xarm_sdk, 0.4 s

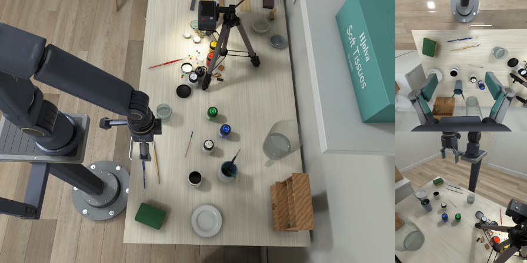R 385 -25 288, 0 -2 -100, -4 100 -2, 96. Camera 496 -300 1092, 4 36 -93, 100 2 5
arm.set_servo_cartesian([384.8, -24.9, 287.5, -178.8, 0.0, -178.0])
arm.set_gripper_position(850)

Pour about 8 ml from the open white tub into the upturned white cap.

arm.set_servo_cartesian([390.7, -27.0, 263.0, -169.3, -4.0, -162.7])
arm.set_gripper_position(823)
